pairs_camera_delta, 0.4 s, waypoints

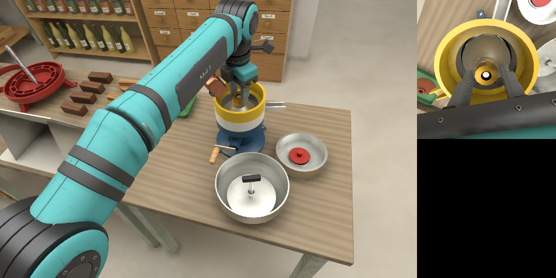R 89 -127 746, 12 62 78, 51 63 -59, 45. Camera 721, -12 -62 -78

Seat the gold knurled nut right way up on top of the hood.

position x=-1 y=+0 z=+0 rotation rx=-0.1 ry=+0.0 rz=-0.1 grip=-40
